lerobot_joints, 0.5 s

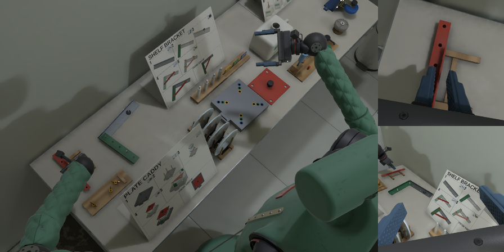R joints -16 40 36 128 95 -62 123, 574 -484 448, 72 63 -29, 69 -64 35, 110. L joints 82 41 -123 93 39 -42 -94, 847 274 67, 51 1 -86, 2 -100 0, 18. Torso joints 895. Base. Camera 202 462 1649, 24 -38 -89, -72 -69 10
{"right_j1.pos": -16.3, "right_j2.pos": 40.1, "right_j3.pos": 35.5, "right_j4.pos": 128.1, "right_j5.pos": 94.7, "right_j6.pos": -61.6, "right_j7.pos": 123.2, "right_grip.pos": 100, "left_j1.pos": 81.7, "left_j2.pos": 41.4, "left_j3.pos": -123.2, "left_j4.pos": 92.5, "left_j5.pos": 39.2, "left_j6.pos": -41.8, "left_j7.pos": -93.5, "left_grip.pos": 17, "t1.pos": 895.2, "forward.pos": 0.0, "left.pos": 0.0, "turn_left.pos": 0.0}

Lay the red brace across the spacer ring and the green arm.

{"right_j1.pos": -16.4, "right_j2.pos": 40.1, "right_j3.pos": 35.5, "right_j4.pos": 128.1, "right_j5.pos": 94.7, "right_j6.pos": -61.6, "right_j7.pos": 123.2, "right_grip.pos": 100, "left_j1.pos": 78.9, "left_j2.pos": 40.1, "left_j3.pos": -122.9, "left_j4.pos": 89.7, "left_j5.pos": 37.2, "left_j6.pos": -40.2, "left_j7.pos": -92.8, "left_grip.pos": 17, "t1.pos": 895.2, "forward.pos": 0.0, "left.pos": 0.0, "turn_left.pos": 0.0}
